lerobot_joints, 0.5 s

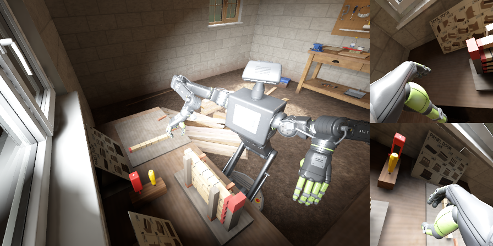R joints 120 49 -102 121 76 -98 102, 449 -223 261, 0 1 -100, 82 -57 0, 43, tips 15 17 124, 24 76 125, 6 76 125, -10 40 66, -21 39 59. L joints 7 110 23 117 96 -82 48, 386 383 360, 0 0 -100, -97 -26 0, 96, tips 15 12 123, 21 -106 124, 4 -106 125, -13 -107 122, -28 -104 102. Torso joints 408. Base. Camera 904 389 896, -52 -62 -59, -75 67 -3
{"right_j1.pos": 119.5, "right_j2.pos": 49.3, "right_j3.pos": -102.0, "right_j4.pos": 121.2, "right_j5.pos": 75.9, "right_j6.pos": -97.9, "right_j7.pos": 102.1, "right_grip.pos": 45, "right_thumb_x.pos": 14.8, "right_thumb_y.pos": 17.3, "right_thumb_z.pos": 124.0, "right_index_x.pos": 24.1, "right_index_y.pos": 75.5, "right_index_z.pos": 125.2, "right_middle_x.pos": 6.4, "right_middle_y.pos": 75.7, "right_middle_z.pos": 124.8, "right_ring_x.pos": -9.8, "right_ring_y.pos": 40.0, "right_ring_z.pos": 66.2, "right_little_x.pos": -21.0, "right_little_y.pos": 38.9, "right_little_z.pos": 59.4, "left_j1.pos": 7.4, "left_j2.pos": 110.0, "left_j3.pos": 23.4, "left_j4.pos": 116.9, "left_j5.pos": 95.6, "left_j6.pos": -81.6, "left_j7.pos": 47.6, "left_grip.pos": 100, "left_thumb_x.pos": 15.0, "left_thumb_y.pos": 12.0, "left_thumb_z.pos": 123.1, "left_index_x.pos": 21.1, "left_index_y.pos": -105.6, "left_index_z.pos": 124.2, "left_middle_x.pos": 4.0, "left_middle_y.pos": -106.2, "left_middle_z.pos": 125.3, "left_ring_x.pos": -12.5, "left_ring_y.pos": -106.9, "left_ring_z.pos": 121.5, "left_little_x.pos": -28.1, "left_little_y.pos": -104.4, "left_little_z.pos": 102.2, "t1.pos": 408.0, "forward.pos": 0.0, "left.pos": 0.0, "turn_left.pos": 0.0}

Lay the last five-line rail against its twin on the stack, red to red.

{"right_j1.pos": 113.8, "right_j2.pos": 62.3, "right_j3.pos": -108.4, "right_j4.pos": 113.6, "right_j5.pos": 65.2, "right_j6.pos": -96.7, "right_j7.pos": 102.5, "right_grip.pos": 45, "right_thumb_x.pos": 14.9, "right_thumb_y.pos": 17.4, "right_thumb_z.pos": 124.0, "right_index_x.pos": 23.6, "right_index_y.pos": 76.2, "right_index_z.pos": 125.3, "right_middle_x.pos": 6.4, "right_middle_y.pos": 76.4, "right_middle_z.pos": 124.8, "right_ring_x.pos": -9.7, "right_ring_y.pos": 39.9, "right_ring_z.pos": 65.9, "right_little_x.pos": -20.9, "right_little_y.pos": 38.9, "right_little_z.pos": 59.0, "left_j1.pos": 7.4, "left_j2.pos": 110.0, "left_j3.pos": 23.4, "left_j4.pos": 117.0, "left_j5.pos": 95.5, "left_j6.pos": -81.6, "left_j7.pos": 47.6, "left_grip.pos": 100, "left_thumb_x.pos": 15.0, "left_thumb_y.pos": 12.0, "left_thumb_z.pos": 123.1, "left_index_x.pos": 21.1, "left_index_y.pos": -105.6, "left_index_z.pos": 124.2, "left_middle_x.pos": 4.0, "left_middle_y.pos": -106.2, "left_middle_z.pos": 125.3, "left_ring_x.pos": -12.6, "left_ring_y.pos": -106.9, "left_ring_z.pos": 121.5, "left_little_x.pos": -28.2, "left_little_y.pos": -104.3, "left_little_z.pos": 102.2, "t1.pos": 408.4, "forward.pos": 0.0, "left.pos": 0.0, "turn_left.pos": 0.0}
